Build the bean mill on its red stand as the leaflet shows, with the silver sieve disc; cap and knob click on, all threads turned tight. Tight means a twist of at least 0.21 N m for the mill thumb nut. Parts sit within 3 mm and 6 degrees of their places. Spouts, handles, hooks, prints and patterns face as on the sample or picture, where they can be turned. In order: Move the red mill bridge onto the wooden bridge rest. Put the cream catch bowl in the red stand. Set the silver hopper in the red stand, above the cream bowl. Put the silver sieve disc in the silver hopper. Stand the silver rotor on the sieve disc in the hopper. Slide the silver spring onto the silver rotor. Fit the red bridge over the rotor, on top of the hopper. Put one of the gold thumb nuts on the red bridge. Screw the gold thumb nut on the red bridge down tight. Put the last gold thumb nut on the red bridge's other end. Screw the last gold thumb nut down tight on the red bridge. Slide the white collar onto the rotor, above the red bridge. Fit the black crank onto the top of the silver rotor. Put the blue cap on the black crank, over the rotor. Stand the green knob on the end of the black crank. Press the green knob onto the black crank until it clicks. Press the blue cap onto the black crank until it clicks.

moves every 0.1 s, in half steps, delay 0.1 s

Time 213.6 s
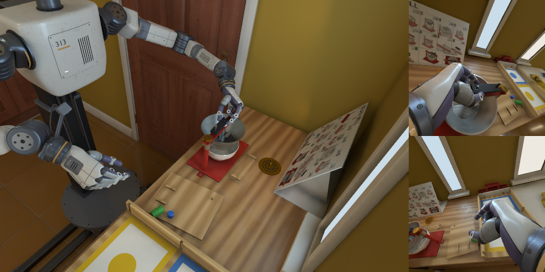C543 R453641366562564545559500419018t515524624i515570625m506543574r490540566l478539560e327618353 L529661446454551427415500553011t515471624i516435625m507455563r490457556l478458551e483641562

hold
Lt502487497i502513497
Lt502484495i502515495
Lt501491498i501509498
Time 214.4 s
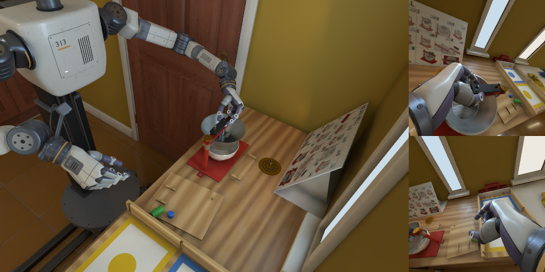C543 R453641366562564545559500419018t515524624i515570625m506543574r490540566l478539560e327618353 L529661446453551428416501555014t515473624i515433625m507455563r490457556l478458551e483642561

hold
Lt500502500i500499500m500501503r500502502l500501502
Lt500502500i500498500m500501506r500501504l500501503
R489500488500504500500 L506492506t500502500r500502507l501502506
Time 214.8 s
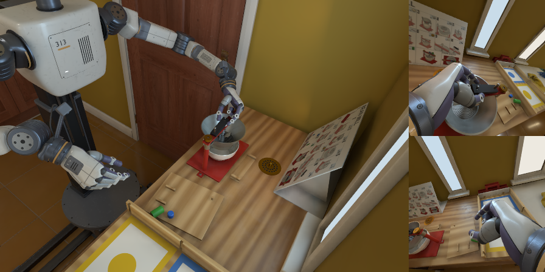C543 R453641366562564545559500419018t515524624i515570625m506543574r490540566l478539560e327618353 L529661446453551428416501555016t515475624i516431625m507456564r490458557l478459552e483642561

R468500469500508500500 L515480519m500500506
R452500454500510500500 L517466520501502498500t500502501m500500506r500500504l500500503
R448498452500510500500 L510456507503504497500t500501501r500500502l500500502
R461500465500508500500 L495456469506506494500r500500502
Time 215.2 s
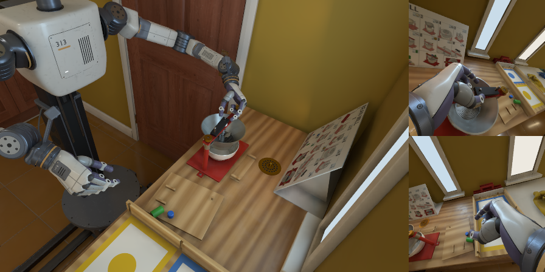C543 R447641360564564542554500416018t515524624i515570625m506543574r490540566l478539560e321615355 L532657449453551428417501555019t515477624i516430625m507456572r490459563l478460557e484640562

R477500478500506500500 L477468426509508492500
R492502487 L464484394511512491500r500500501l501500501
L457492384512514487500r500501501e536490413
L457506388515516484500
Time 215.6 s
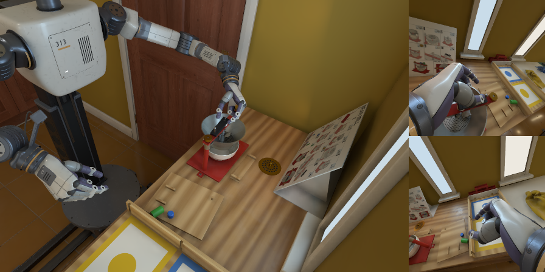C543 R443641355566564539551500414018t515524624i515570625m506543574r490540566l478539560e315611357 L527651434451558435421502561019t515477625i516430625m507456574r490459565l479461559e489638553

L456522392517518480500
L457540397519522479500
L457552397520524477500
L456556398520522475500
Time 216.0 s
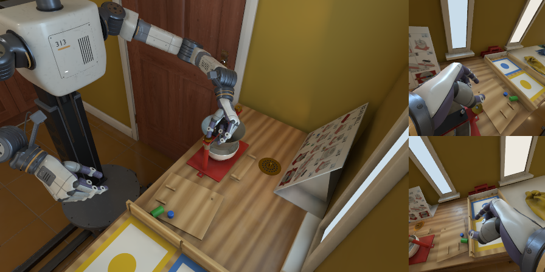C543 R442641355566564539551500414018t515524624i515570625m506543574r490540566l478539560e315611357 L518657413452572450431504572019t515477625i516430625m507456574r490460566l479461559e493637534

L454558404520520477500
L448560411519520479500e490494403
L442564417516518482500e484498409
L438566422514516483500e478502416
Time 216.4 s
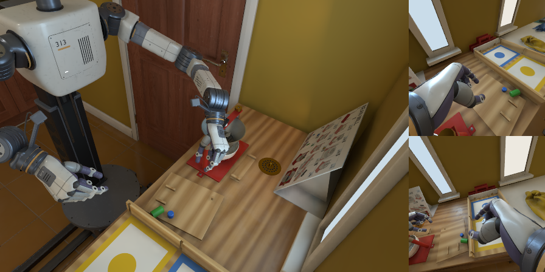C543 R443641355566564539551500414018t515524624i515570625m506543574r490540566l478539560e315611357 L508670395458585467443504582019t515477625i516430625m507456574r490460566l479461559e492637512

L435570425514514483500
L435570427514514483500
L435572427513514485500
L444568439512512487500
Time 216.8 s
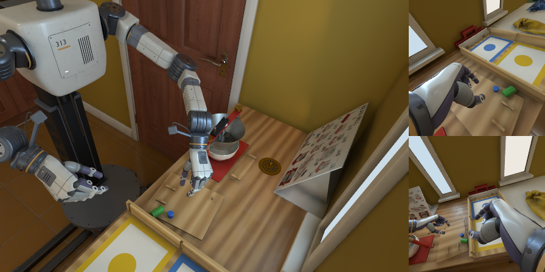C543 R443641355566565539551500414018t515524624i515570625m506543574r490540566l478539560e315611357 L495684380465592480453501588019t515477625i516430625m507456574r490460566l479461559e486638495

L460558460507506492500
L479542481503502497500
L489528495
L495512496
